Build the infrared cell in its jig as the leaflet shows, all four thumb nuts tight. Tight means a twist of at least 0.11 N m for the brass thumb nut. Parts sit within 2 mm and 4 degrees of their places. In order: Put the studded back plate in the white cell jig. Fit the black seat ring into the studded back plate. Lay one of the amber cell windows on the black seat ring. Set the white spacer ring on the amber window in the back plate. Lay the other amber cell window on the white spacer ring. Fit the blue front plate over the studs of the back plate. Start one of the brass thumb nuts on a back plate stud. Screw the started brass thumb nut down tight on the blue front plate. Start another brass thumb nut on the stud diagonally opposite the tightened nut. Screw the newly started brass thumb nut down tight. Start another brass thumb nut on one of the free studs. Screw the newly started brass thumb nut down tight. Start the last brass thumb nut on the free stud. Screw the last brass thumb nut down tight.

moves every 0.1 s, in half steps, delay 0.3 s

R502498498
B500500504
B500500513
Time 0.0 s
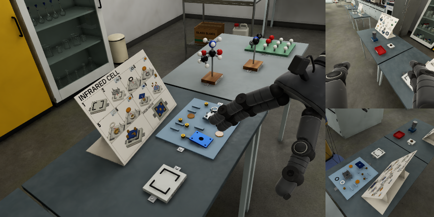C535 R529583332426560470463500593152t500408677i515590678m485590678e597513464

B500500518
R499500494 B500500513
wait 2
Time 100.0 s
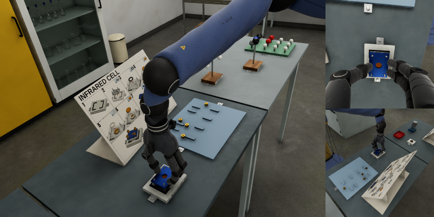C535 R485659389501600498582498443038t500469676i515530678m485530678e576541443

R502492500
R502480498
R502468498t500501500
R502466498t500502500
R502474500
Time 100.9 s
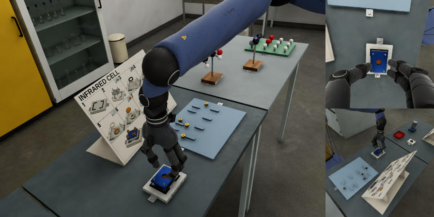C535 R485652389501600498582498443040t500468677i515531678m485531678e577537443

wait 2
R504494501499496506500t500509500i500491500m500491500
R508490507499488516500t500502499i500498499m500498499
R512484520503470532500t500507498i500494498m500494498
R519478531508454545500t500505500i500495500m500494500e557456606
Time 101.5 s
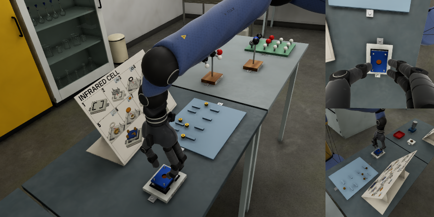C535 R485652389501600498582498443040t500468677i515531678m485531678e577537443

R528472547515440554500t500503501i500497501m500496501
R538470564527432560500t500503501i500497501m500497501
R540472575539430557500t500503500i500496500m500497500
R542476581548432551500t500506498i500496498m500495498e577454584
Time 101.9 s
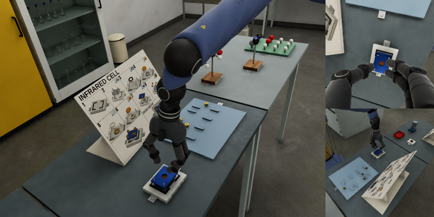C535 R486650393480598499591518462027t500475676i515525677m485524677e585530459

R540484582552434534500t500501500i500499500m500499500e565456558
R538492582556438515500t500502499i500498499m500498499e553456536
R534496583556440494500t500507498i500495499m500495499e543452518
R532498583554440476500t500499501i500501501m500501501e533448501
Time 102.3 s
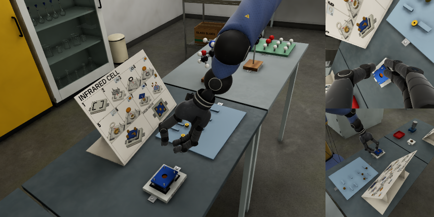C535 R493644409442581502580557519018t500479676i515520678m485520678e602518480

R529508578546436458500t500503499i500498499m500497499e519454486
R523522569539434443500t500496502i500502501m500502501
R516530556528434437500
R510536539517434435500
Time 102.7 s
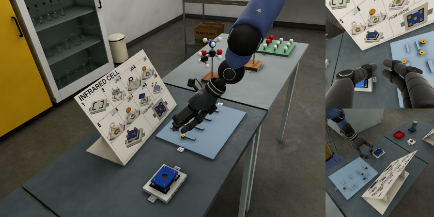C535 R500643427440580506558538572011t500484675i515517677m485517677e612506485

R505538523506442440500e431534437
R498538511499460449500e429566454
R498532502497478466500e444572477
R502524498498492482500e466556493
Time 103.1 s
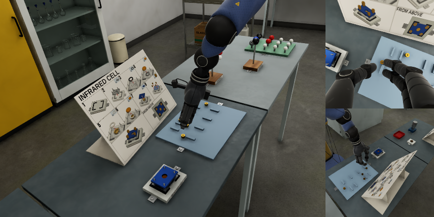C535 R505651441481598503516500599016t500480677i515519678m485518678e604504472

R501508496499498494500e482532500
Re489516498
hold
hold
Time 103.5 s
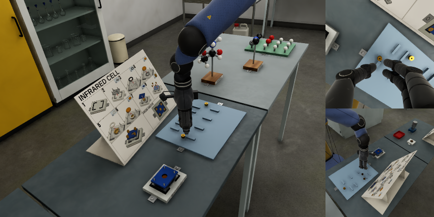C535 R506657443502600500501500600016t500480677i515519678m485518678e598513470

hold
hold
hold
hold
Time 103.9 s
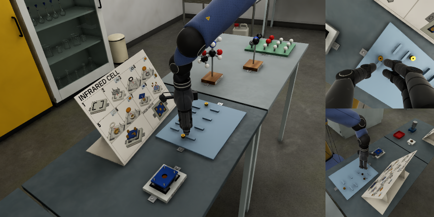C535 R506658442503600499501500600016t500480677i515519678m485518678e597514470

R500500498e495516505
R498504498500500502500e495528515
R494514501501500504500e495542524
R494524501e494552528
R496528499500500502500e491558526
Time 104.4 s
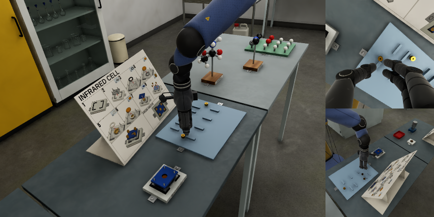C535 R505658442502600500501500600016t500480677i515519678m485518678e597515470

R498524498e493554524
R500518498e494544518
R501510496e497532513
Re497520507
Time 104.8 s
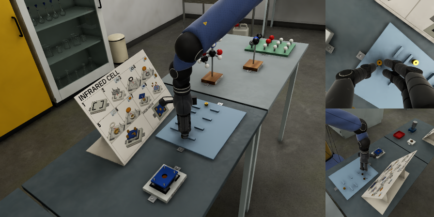C535 R504663443501600500501500600016t500480677i515519678m485518678e597523476

hold
hold
hold
Rt500505500i500496500m500495500
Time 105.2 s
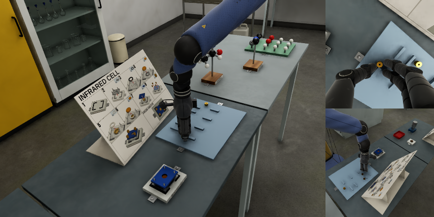C535 R504666442500600500501500600016t500480677i515519678m485518678e596529480

hold
Rt500506500i500496500m500495500
Rt500503500i500499500m500495500
Rt500500499i500501500m500495500
Rm500495500
Rt500501500i500499500m500498500
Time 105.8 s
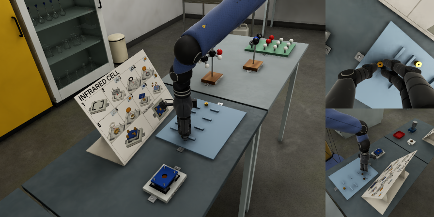C535 R504666442500600500501500600009t500484677i515516678m485514678e596529480

Rt500505499i500496499m500499499
Ri500497499m500499499
Ri500497499m500498499
R502496498
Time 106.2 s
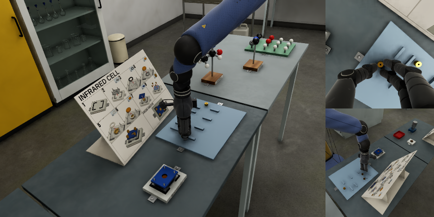C535 R504666443500600500501500600007t500484676i515518678m485511679e596529480

R502492498i500496499m500497499
R502484498
R502474498m500499499
R502466498
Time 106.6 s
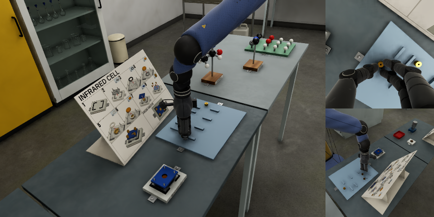C535 R504665442500600500501500600005t500486676i515517678m485510678e596529479

R500464498m500501500
R500470498
R500480498
R502490498
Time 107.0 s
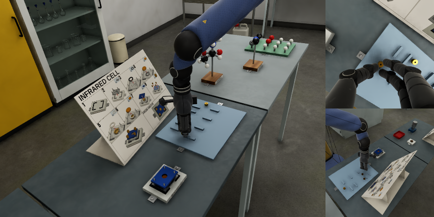C535 R504661442500600500501500600004t500486676i515517678m485508677e597526480

hold
hold
hold
R501492494502498508500
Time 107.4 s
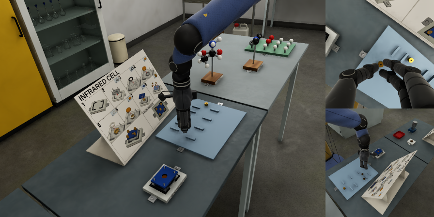C535 R504657443500600500501500600004t500486676i515517678m485509677e598524479

R499486486503496516500
R496474472507492531500
R494464454510486547500
R489456431512482557500
R483456412511480561500
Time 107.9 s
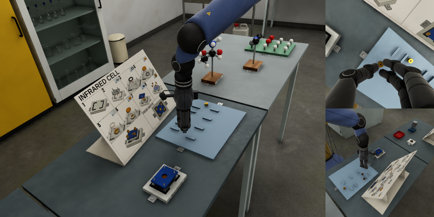C535 R504656442495600501500499600004t500486676i515517678m485509677e600523482

R479460400510478559500
R476466397509478551500t500503499m500499500e489502488
R474478395507478533500t500504499i500495499e473506471
R472490396505480515500t500504498i500495498e462508457
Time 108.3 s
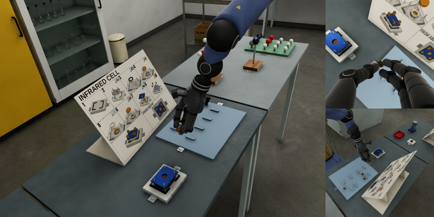C535 R500647426452588505488488599004t500487676i515517678m485509677e608516487

R470498396504480497500t500503499e455504440
R468500398506480480500e449500425
R468508407509480463500i500494498e441502404
R472520416510480451500i500495498e435508385
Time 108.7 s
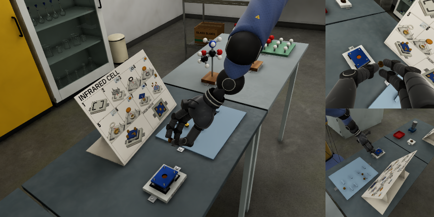C535 R494643407436577501478480595003t500487676i515517679m485508677e603516480

R476526434511480445500t500502499
R482528455510482443500t500503499e434542379
R488528474510488449500e440564398
R495528487506492460500t500504499m500499500e451560412
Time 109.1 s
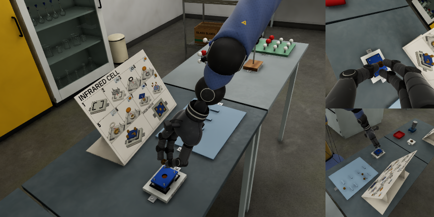C535 R488646387456590498459482590003t500487676i515517678m485508677e591516459

R499520496503496477500t500504498i500494498e471536441
R502508500t500504499i500495499e486518470
R504500501504500499500t500502499i500496499m500501500e494512489
Re497508495
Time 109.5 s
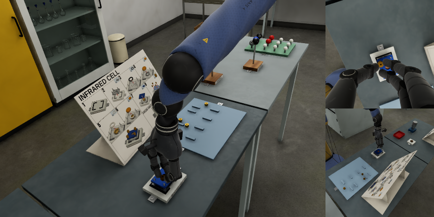C535 R486654380495600501445496584003t500487677i515517678m485508677e578526435

Ri500495498
hold
hold
hold
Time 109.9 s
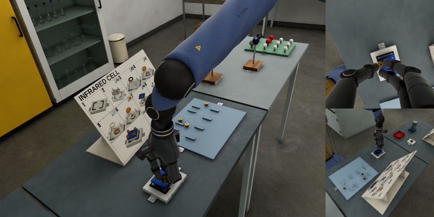C535 R486654380496600503445496583003t500487676i515517679m485508677e577527434

hold
hold
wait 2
R502498500
hold
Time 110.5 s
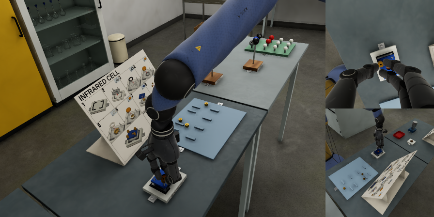C535 R486654381496600503445495583003t500487676i515517678m485508677e577527434

hold
R502498500
R502500500
R502506500500500502500
R502510500
R500510500
R500510500
R502506500
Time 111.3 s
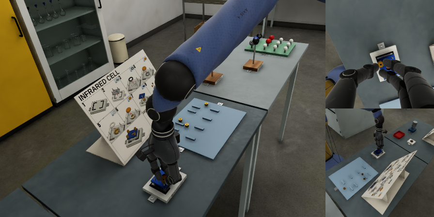C535 R486656381495600503445495583003t500487676i515517678m485508677e577528434

R502502500
R502500500
hold
hold
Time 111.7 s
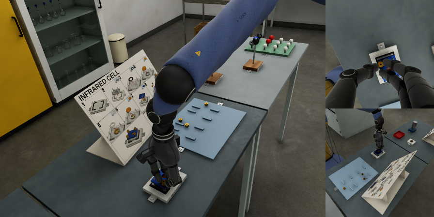C535 R486658381495600503445495583003t500486677i515516678m485508677e577529434

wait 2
R504498497498522502500
R503498495498548502500
R503498495496574501500
R501498494495594503500
R501498494495604503500t500504499m500499500
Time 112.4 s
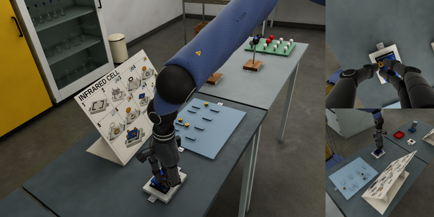C535 R486658381495600503455495589003t500486676i515516678m485508677e577530435

R499498494495606503500
R498498492495606503500t500506498i500496499
R497498495495606503500
R495498497495604503500
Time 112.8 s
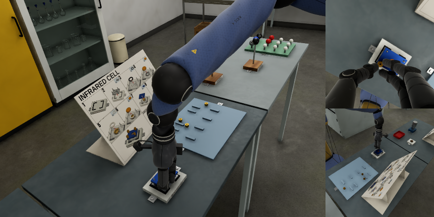C535 R486658379495600503523499597003t500486677i515516678m485508677e575538439

R495498497495604503500t500505498
R496498499494604501500
R496498501494602501500
R496498503496602503500
